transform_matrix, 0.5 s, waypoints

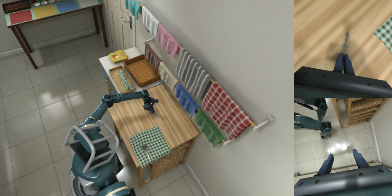R 331 -453 98, -1 34 -94, 100 0 -1, 60. L 613 304 17, 21 -36 -91, -87 -49 -1, 6. Base. Camera 76 -468 1510, 30 50 -81, 88 -48 3
right matrix: 0.003 1.000 -0.006 0.331 0.939 -0.001 0.343 -0.453 0.343 -0.007 -0.939 0.098; gripper: 0.060
left matrix: 0.442 -0.872 0.213 0.613 -0.793 -0.490 -0.362 0.304 0.420 -0.009 -0.908 0.017; gripper: 0.006
base: 0.000 0.000 0.000

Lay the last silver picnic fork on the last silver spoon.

right matrix: 0.004 1.000 -0.006 0.331 0.940 -0.001 0.341 -0.453 0.341 -0.007 -0.940 0.098
left matrix: 0.442 -0.872 0.213 0.611 -0.793 -0.490 -0.362 0.304 0.420 -0.009 -0.908 0.027; gripper: 0.005
